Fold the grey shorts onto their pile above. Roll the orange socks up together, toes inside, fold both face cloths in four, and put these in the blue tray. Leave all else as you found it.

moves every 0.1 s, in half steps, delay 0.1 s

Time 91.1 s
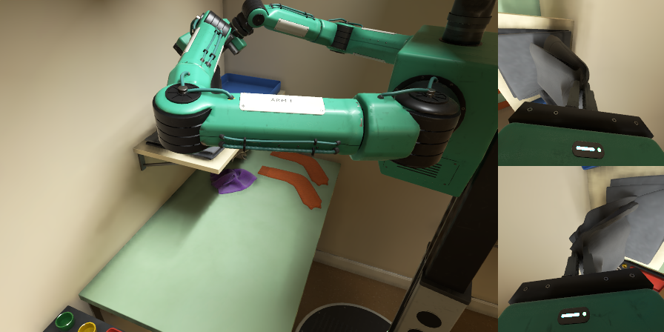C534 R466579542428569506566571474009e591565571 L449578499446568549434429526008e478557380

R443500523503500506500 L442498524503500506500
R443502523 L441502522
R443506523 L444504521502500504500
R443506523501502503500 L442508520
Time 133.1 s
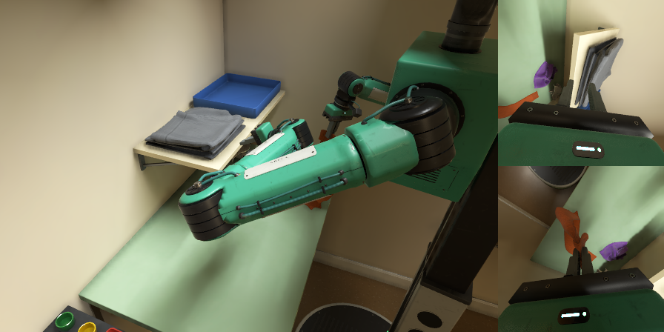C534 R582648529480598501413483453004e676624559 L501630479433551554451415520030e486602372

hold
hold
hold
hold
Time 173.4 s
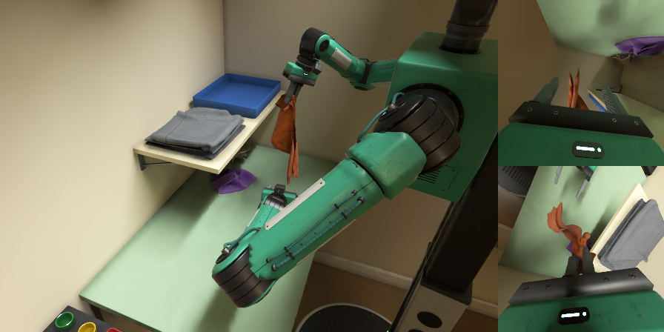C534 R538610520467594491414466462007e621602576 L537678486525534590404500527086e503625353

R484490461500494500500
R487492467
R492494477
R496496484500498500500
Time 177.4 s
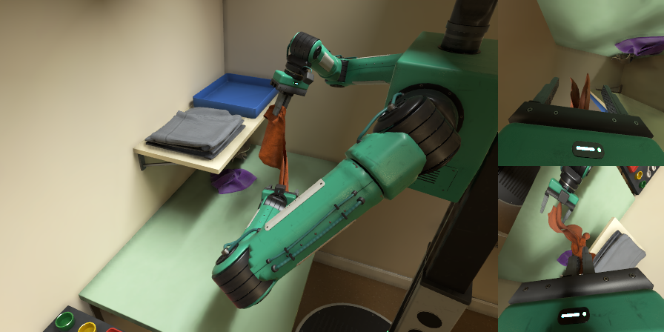C534 R527608491467594490416466458007e593596566 L537678486525534590404500527086e504625352

R499502502
R498506503
R497508505
R498508503
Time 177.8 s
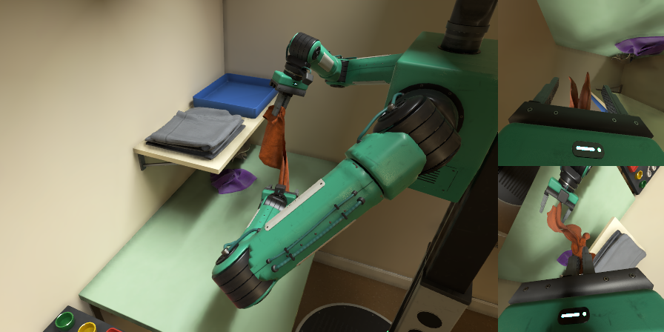C534 R526609492467594490416466458007e593597566 L537678486525534590404500527086e504625352

R499504502
hold
hold
hold
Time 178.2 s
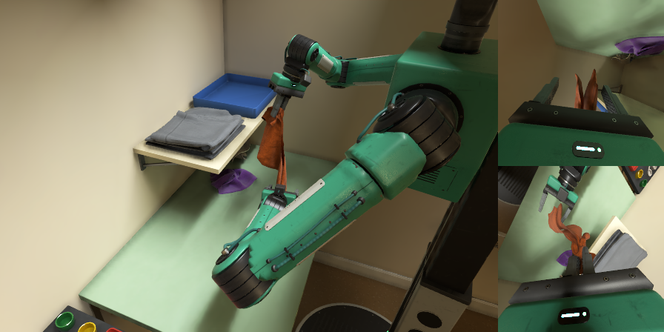C534 R525610493467594490416466458007e594597566 L537678486525534590404500527086e504625352

hold
hold
hold
L503498499500500500493
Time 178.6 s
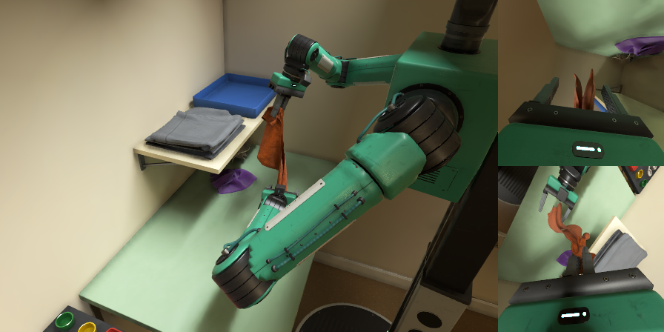C534 R525610493467594490416466458007e594597566 L537678486525534590404500527086e504625352

hold
L503498499500500500493
L502498501500500500493
L502498501500500500493
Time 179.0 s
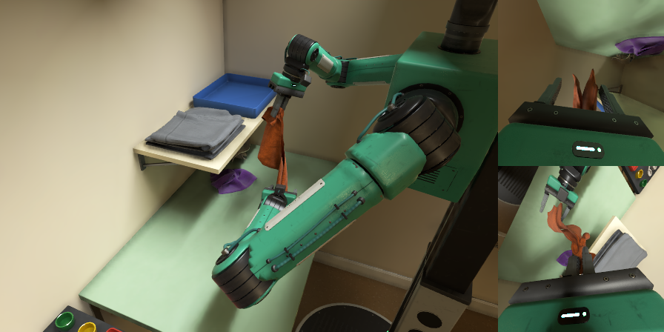C534 R525610492467594490416466458007e594597566 L537678486526534590404500527075e504624352

L503500499502500501493
L503500499502500501493
L501498498500500500493
L501498498499500502493
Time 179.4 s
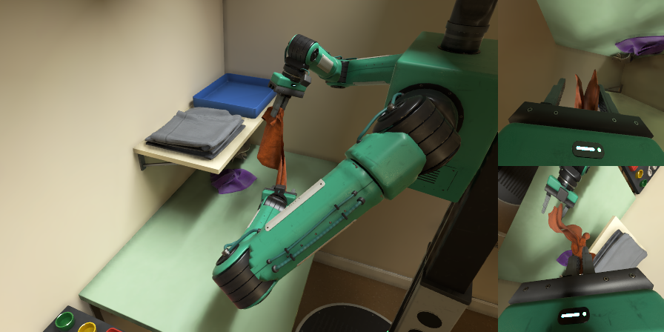C534 R525610493467594490416466458007e594597566 L537678486525534591404500527061e504625352

L503500499499500502493
L503498499500500500493
L503498499500500500493
L503498499500500500493
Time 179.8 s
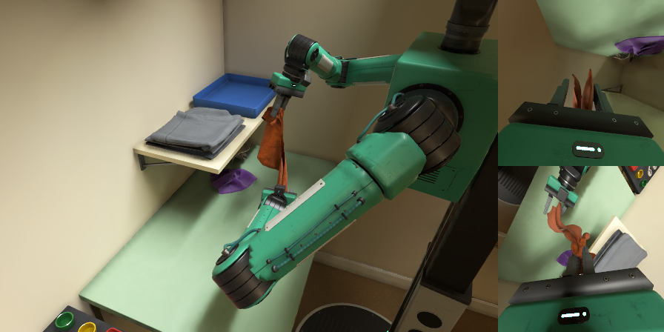C534 R525610492467594490416466458007e594597566 L537678486525534590404500527047e504625352

L503498499500500500493
L503498499500500500493
L503498499500500500493
L503498499500500500493
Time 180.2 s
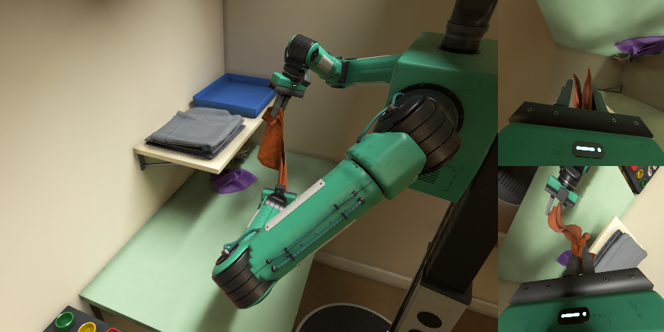C534 R525610492467594490416466458007e594597566 L537678486525534590404500527033e504624352

L502498501500500500493
L502498501500500500493
L503498499500500500493
L503500499500500500493
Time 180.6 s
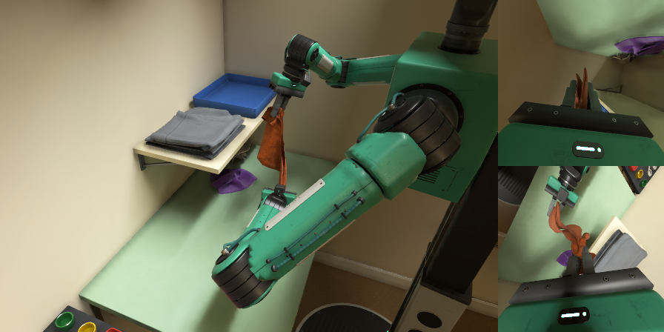C534 R525610492467594490416466458007e594597566 L537678486525534590404500527019e503624352

L503500499500500500494
L503498499500500500496
L503498499500500500497
hold
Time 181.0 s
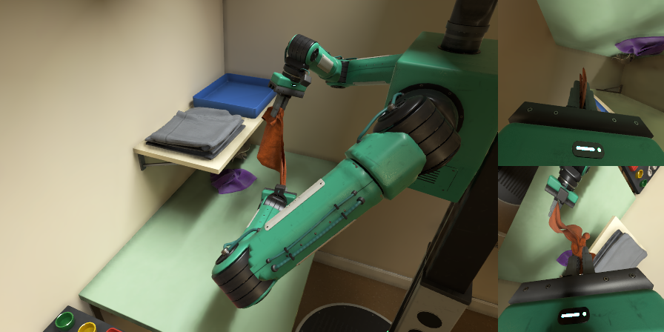C534 R525610492467594490416466458007e594597566 L537678486526534590404500527006e503624352

L503498499500500500497
hold
hold
L503498499500500500504
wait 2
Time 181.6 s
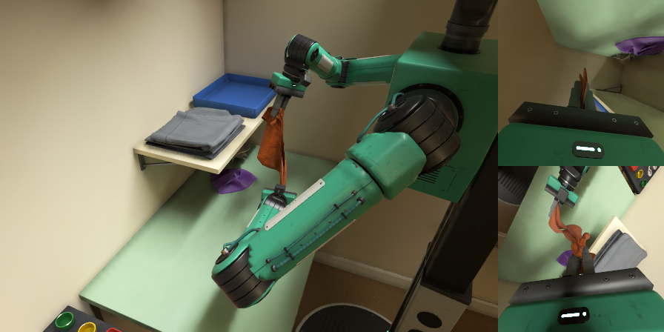C534 R525610492467594490416466458007e594597566 L537678486526534590404500527004e503624352

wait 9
R505500499500506500500 L502500501494490478500
R506502497500514500500 L502500501488482454500
R507504495502518501500e496496500 L503498499485478443500
R507504495502518501500e495486501 L503498499483478442500
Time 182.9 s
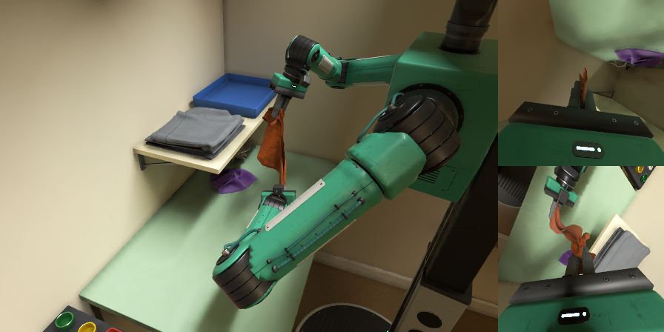C534 R526611492467594492413466464007e593598565 L537678486525534591404523518004e504625352

R507502495500516500500e497484505 L503498499483478442500
R506502497499516502500e499482506 L503498499485478443500
R508502498500516500500 L503498499485478443500
R508502498500516500500 L503498499485478443500
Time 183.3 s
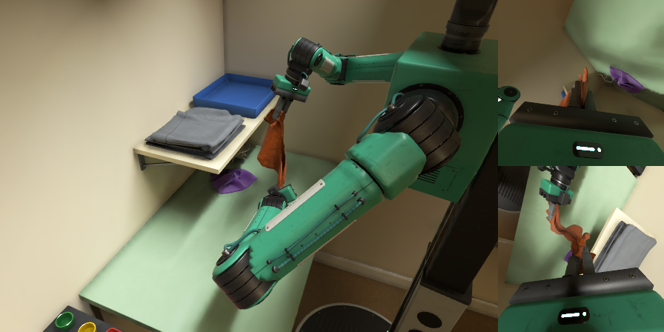C534 R527612491466594496409466475007e592594566 L537678486525534590421562499004e504625352

R507502495500518500500e493498496 L503498499485478443500
R507504495500518500500e495488501 L503500499485478443500
R506504497497516501500e498486503 L503500499485478443500
R506504497494514499500e503490506 L503498499485478443500
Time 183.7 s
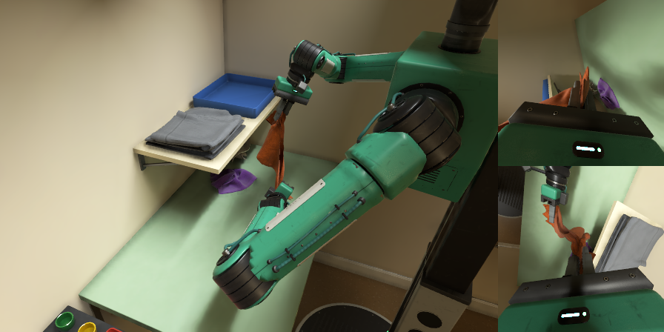C534 R528613491466594501407466487007e591593566 L537678486525534591456587479004e504625352

R506504497489512498504 L504498500483478442500
R506504497488512497500 L504498500484478444500
R506506497488512497500 L504498500484478444500
R505506496488512497500 L503498499485478443500
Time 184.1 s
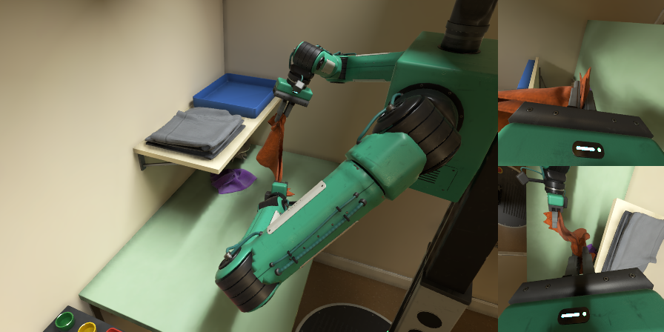C534 R528614490467594497406467498007e592593566 L537678486525534591500593465004e505626351

R505506496487512499500 L503498499485478443500e484488512
R504506498487510499500 L503498499485478443500e504504500
R504506498488510497500 L506496501485478443500e537532484
R505504496488512497500 L507496500485478443500e553546480
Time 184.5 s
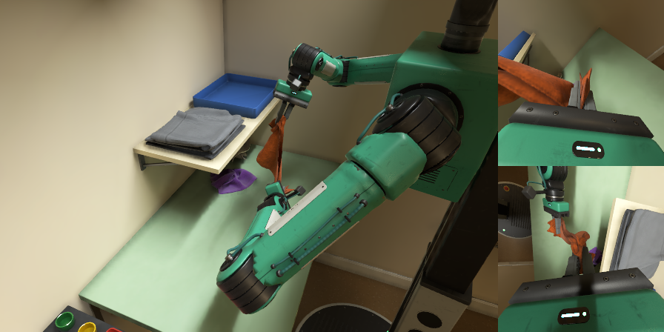C534 R529616490468594490405469508007e595597567 L536679486525534590544579458004e506626351

R507504495488512497500 L505496499485478443500e543536486
R506506497487510499500 L503498499485478443500
R504506498487510499500 L502498501485478443500
R503506499486512496500e513530494 L502500501483478442500
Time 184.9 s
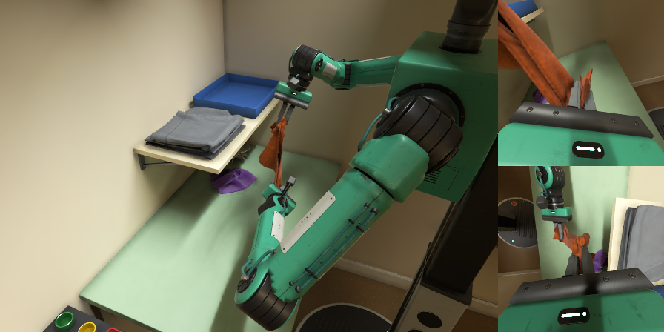C534 R529617489468593484406471519007e598600567 L537678486525534591579548460004e514633347

R504506498486512496500 L502498501483478442500
R505506496488512497500 L503498499485478443500
R505504496487510499500 L505498499485478443500
R505504496487510499500 L503498499484480447500
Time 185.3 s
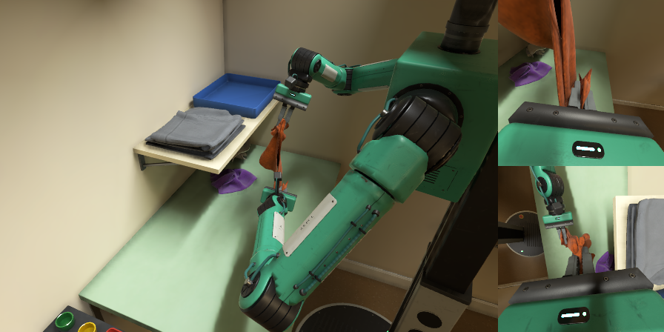C534 R530619488469592478407476529007e601605566 L537678486525534591596505471004e517635347

L502498501489488466500
hold
L503498499
hold
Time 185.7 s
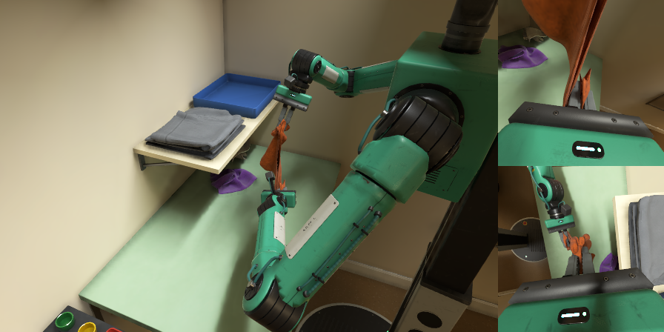C534 R530620488468591474408478534007e603607566 L537678486526534590596484479004e518636346

hold
hold
hold
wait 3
R504502498 L503498499493490475500
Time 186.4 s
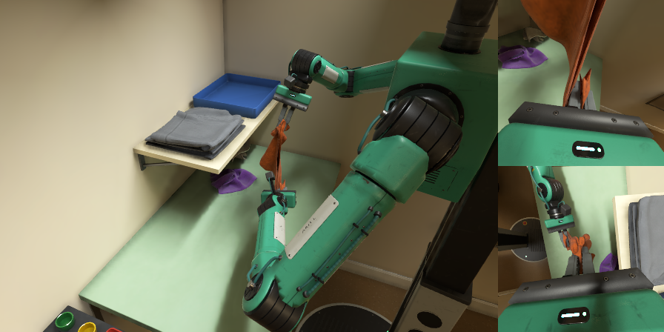C534 R530620488468591474408478533007e603607566 L537678486526534590596484479004e518636346

R504508498 L503498499488482454500
R504510498498500499500 L504498500485478445500
R504510498499500497500 L502498501484478444500
R502510497 L503498499484478444500
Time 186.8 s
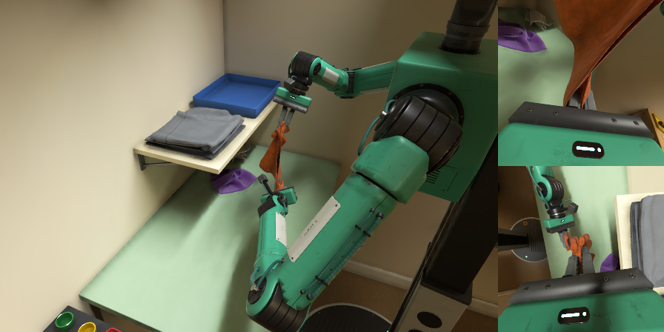C534 R530621488469591474408478533007e604608566 L537678486525534591588453493004e520638346

R501510498 L503500499484478444500
R501510498498500499500 L503498499486478444500
R504510498 L503498499486480444500
R504508498 L503498499484480444500
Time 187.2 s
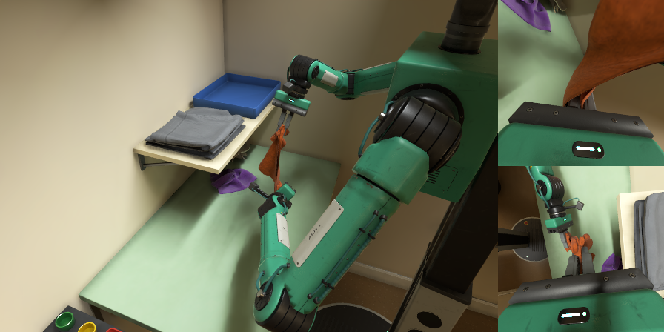C534 R530624488470592474408480533007e604609566 L537678486525534591561422512004e523640345

R504508498501500498500 L502498501484478444500
R501510498 L503498499484478444500
R502510497498500499500 L503500499484478444500
R504508498498500499500 L501498498485478445500
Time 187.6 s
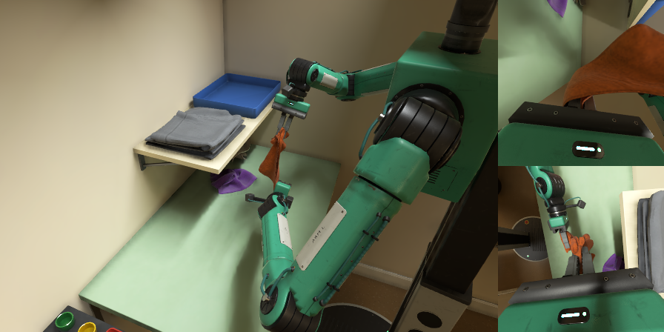C534 R530627487471592474408480533007e604610565 L537678486525534590522407529004e526642345

R504508498 L503500499486480444500e508506502
R504510498 L502498501485480443500
R501510498498500499500 L502498501484478444500
R501510498499500497500 L503498499484478444500
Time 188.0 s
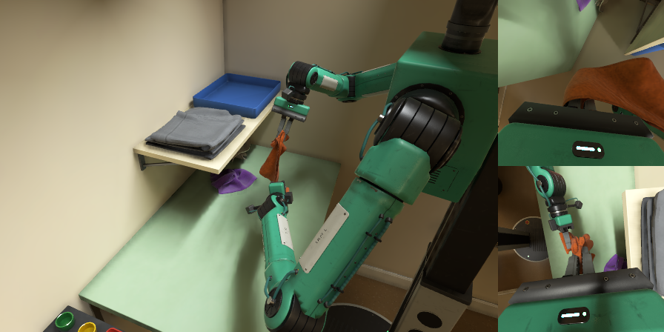C534 R530629487472592473408481533007e605612565 L537678486526534590478411540004e528643345

R504510498 L504498498484478444500
R504510498 L503498499485480443500
R501508498 L503498499486480444500
R501508498498498499500 L503500499484478444500
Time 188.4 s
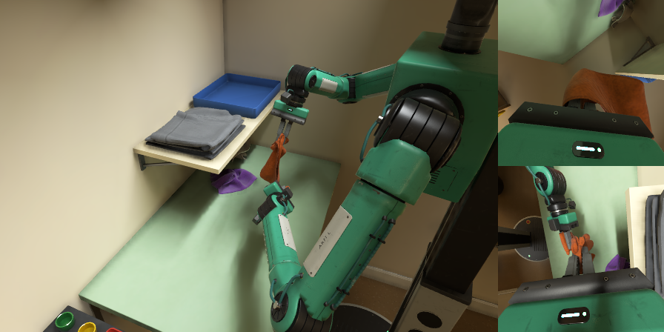C534 R530632486473592473407482533007e605613564 L537678486526534590439433542004e532645345

R504510498 L502500501484478444500
R504510498499500497500 L502498501485478445500
R502510497 L503498499484480444500
R502508497 L501498498484480444500
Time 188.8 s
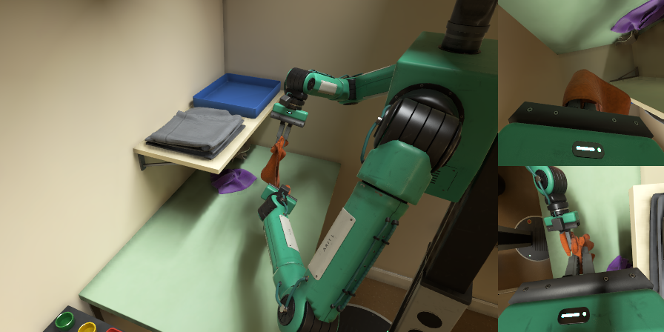C534 R530634486474593472407484532007e606614564 L537678486525534590412469536004e535647345

R503508499 L501498498486480448500
R503504499 L503500499491486467500
hold
hold
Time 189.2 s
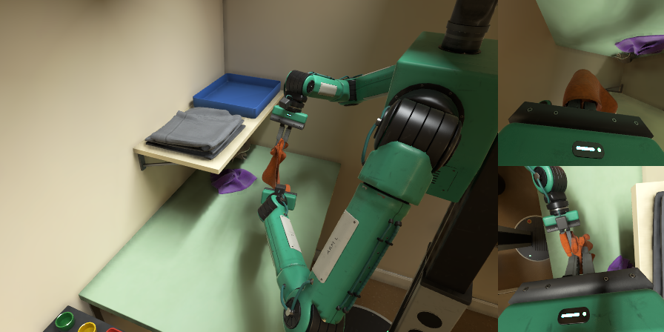C534 R530636486474593472407484532007e606615563 L537678486525535590404499527004e538649345

L503498499501500498500
hold
hold
R503498499
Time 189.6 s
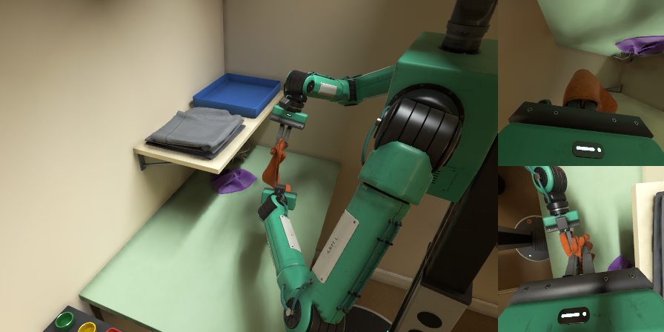C534 R530636486474593472407484532007e606615563 L537678486525534591404500527004e538649345

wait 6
Le489496503
Le467484502
Le443470502
Le434462503
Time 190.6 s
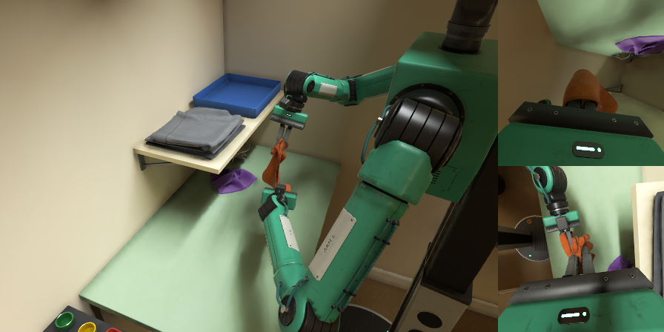C534 R530636486474593472407484532007e606615563 L537678486525534591404500527004e535647345

Le433460508
Le436460511
Le437460512
L503498499e442460517
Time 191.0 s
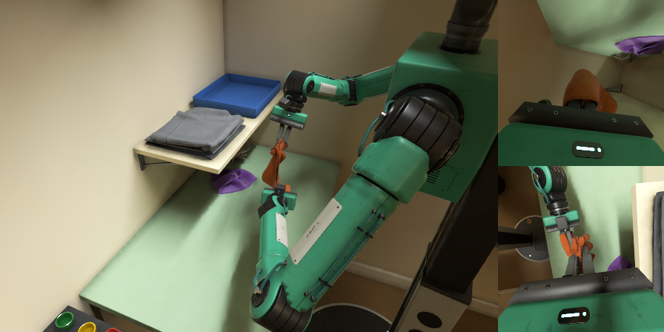C534 R530636486475593472407484532007e606615563 L537678486525534591404500527004e522639346

Le444458521
Le448458523
R503500499 L503498499496496491500e461468519
R503506499 L504498500491490472500e459466523
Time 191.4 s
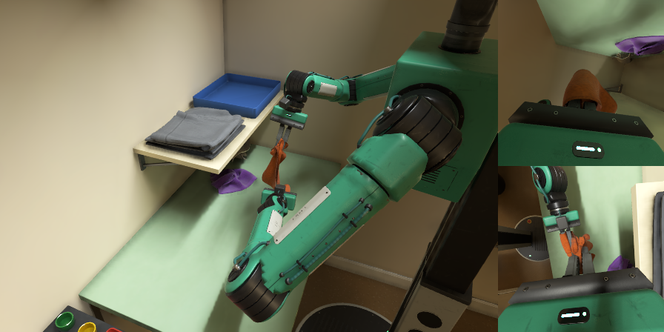C534 R530636486475593472407484532007e606615563 L537678486525534591404500527004e510630349

R503508499499500497500 L504496500489486459500e468472519
R501510498 L503496499487482455500
R501510498 L504496500487482455500
R502510497 L503498502488482454500
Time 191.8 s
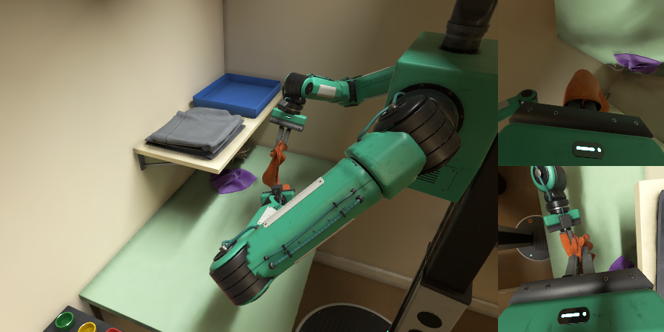C534 R530638486476593472406485532007e607616563 L536678486525534591406530514004e502623353

R504508498500498500500 L506498501488484454500
R504508498 L505498499488484454500
R503510499498500499500 L503496499489482455500
R500510500 L502498501488482456500
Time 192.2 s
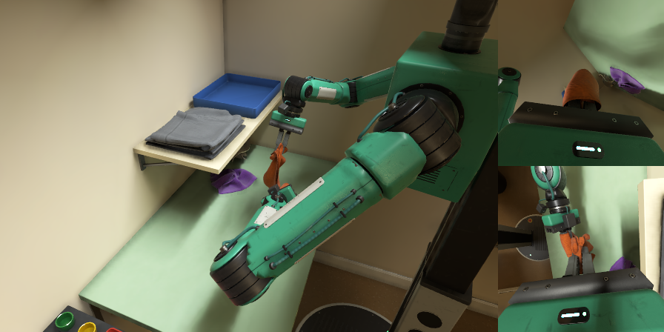C534 R530640485476593472406485531007e607617562 L537678486525534590421561499004e503623353

R500510500 L503498499487484455500
R501510498501500498500 L502498501488484454500
R501510498 L503498499488482454500
R501510498 L503498499488482456500
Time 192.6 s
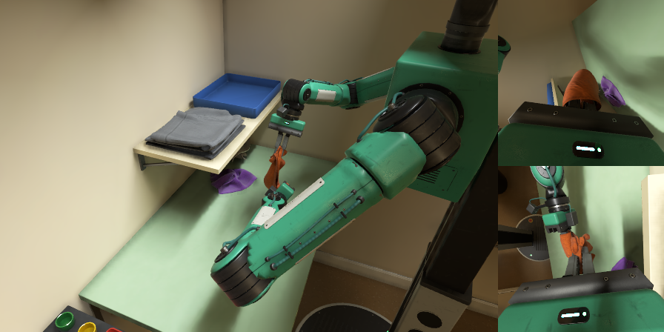C534 R529643485477593471406487531007e608618562 L537678486526534590446583484004e503624353

R504510498498500499500 L501498498488482456500
R504510498 L503500499487484455500
R503510499 L503498499488484454500
R501510498501498498500 L502498501488482454500
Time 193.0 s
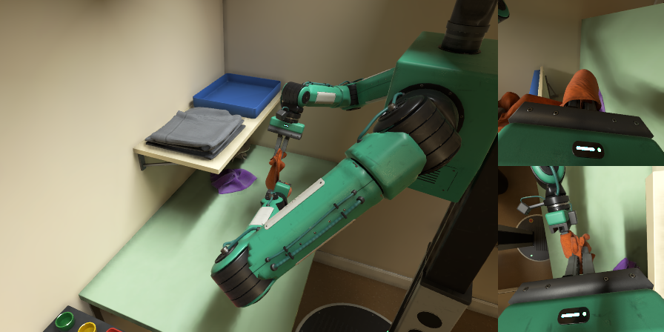C534 R529646485478593471406487531007e608619561 L537678486525534590478593471004e503624353

R501510498 L503498499488482456500
R501510498 L503498499488484456500
R503510499498500499500 L501498498487484455500
R503510499 L500498500487482455500
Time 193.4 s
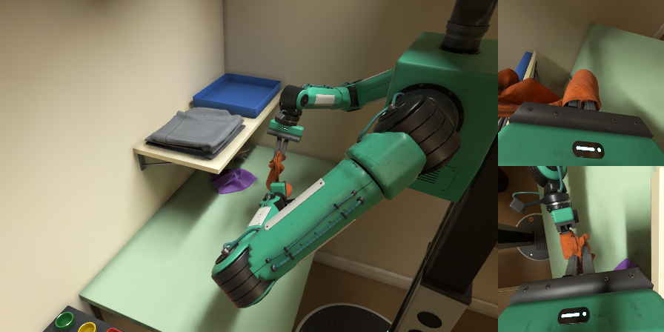C534 R529648485479593471406488530007e608620561 L537678486526534590514591461004e503624353

R501510498 L502498501488482456500
R501510498501500498500 L504498500489482455500
R501510498 L503498499488482454500
R501510498 L501498498487484455500
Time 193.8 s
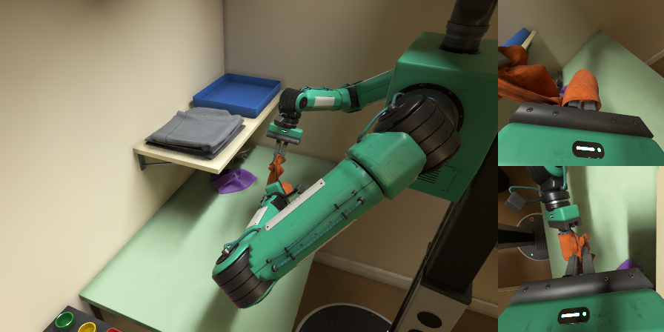C534 R529651485480593471405489530007e609621560 L537678486525534591548577458004e504625352

R501510498498500499500 L501498498488484456500
R503510499 L502498501488482456500
R503510499 L503500499488482454500
R503510499501500498500 L503498499488482454500
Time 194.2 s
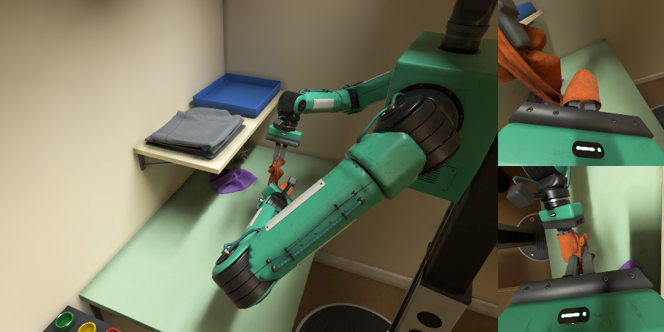C534 R529653485480593470405490530007e609622560 L537678486525534591575552459004e504625352

R501510498e496496500 L501498498487482455500
R502510497 L503498499488484456500
R501506498498500499500 L503500499490488464500
R503502499
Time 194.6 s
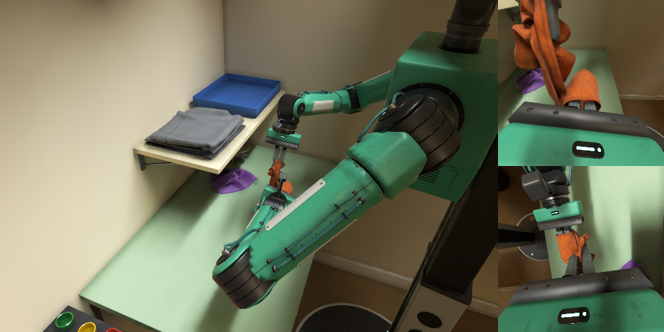C534 R529656484481594471405490530007e609622560 L537678486525534590592521466004e504624352

hold
L503498499500498500500
hold
L503498499
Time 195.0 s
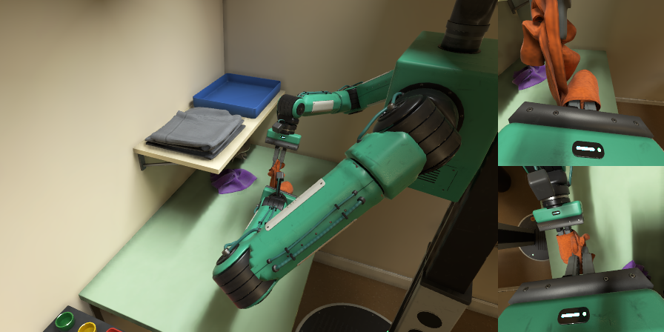C534 R529656484482594470405491530007e609622559 L537678486525534591593517468004e504625352

hold
hold
R508502498501500498510 L503498499494492478500
R515506497499498497507 L503498499488484456500
R519508495499498497500 L503498499486482448500
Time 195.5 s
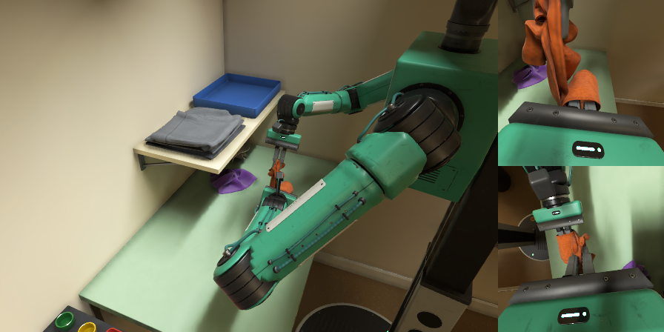C534 R529656484482594470405491530015e609622559 L537678486525534591595511470004e504625352

R519506495499500497500 L503500499485482450500
R519506495499500497500 L502498501485480450500
R519506495498498496500 L502498501485480450500
R517506494 L503498499488480449500
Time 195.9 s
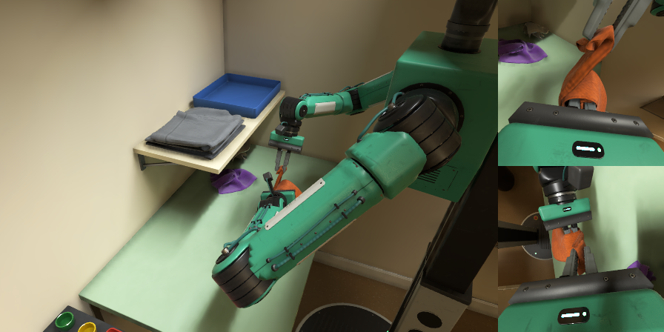C534 R532658483484594469405494529014e611623560 L537678486525535590595472484004e504625352

R517504494499498497500 L503498499488480449500e502500501
R517504494500498496500 L503498499485480450500e518520489
R519504495 L505496499485482450500e502502501
R520504493499500497500 L503496499487482451500
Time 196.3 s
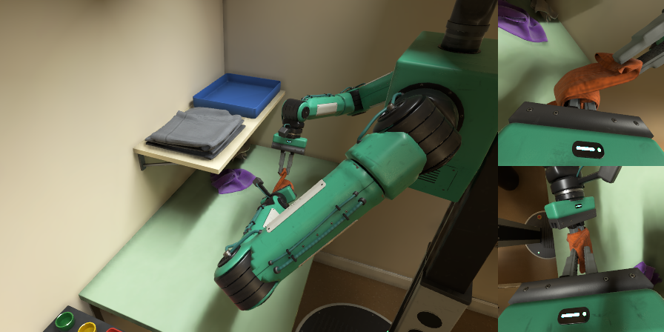C534 R536659482487594468404496528014e613624560 L537679486525534591579438501004e505626351

R519506495499500497500 L502498501485480450500
R517506494499498497500 L504500500485480450500
R517504494499498497500 L500496500485480450500
R517504494498498496500 L504498498486480448500
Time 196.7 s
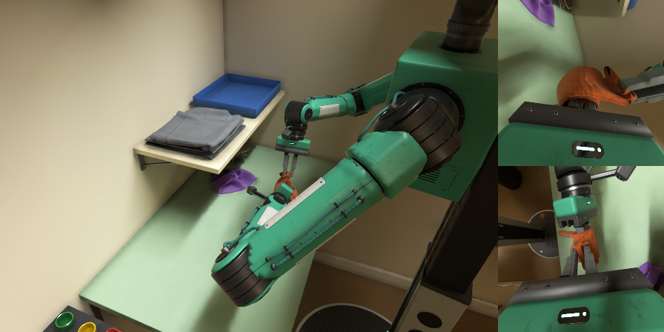C534 R539661481489594468404498527014e614624560 L537678486525534591550415518004e503624353

R520504493 L504498498486480448500
R520504493499500497500 L503498499486482448500
R519504495500500496500 L502498501487482451500
R517504494 L502498501490488469500
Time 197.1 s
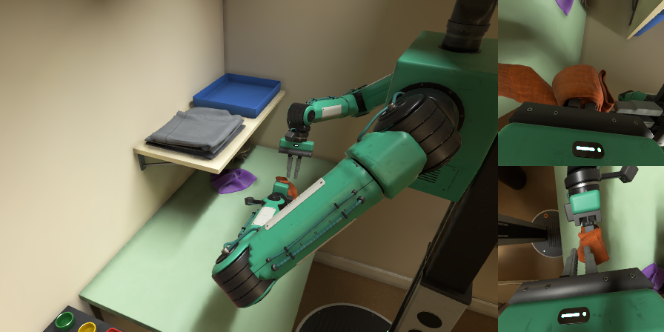C534 R543662480491594467404501527014e616625560 L537678486525534590511406532004e504624352

R517504494499498497500
R518504492499498497500
R518504492499498497500
R520502493
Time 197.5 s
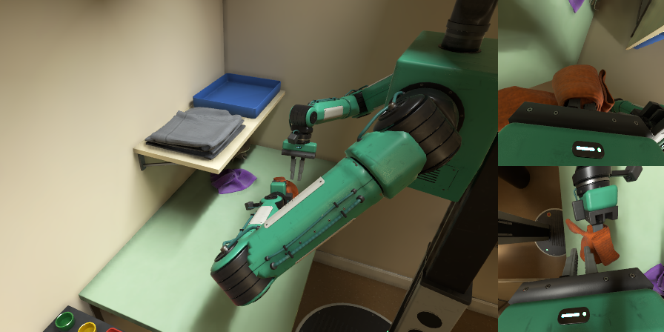C534 R546663479494594466403503526014e617626559 L537678486525535590496407537004e503624353

R519502495499500497500
R517504494499500497500
R518504492499498497500
R518504492499498497500
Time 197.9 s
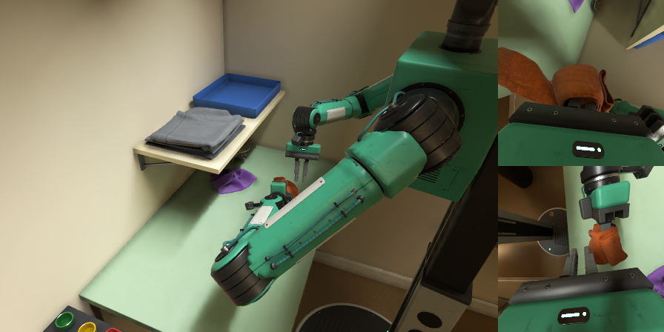C534 R550664478496594466403505525014e619626559 L537678486525535590497407537004e503624353

R518504492499498497500
R512502495499500497500
hold
R503498499
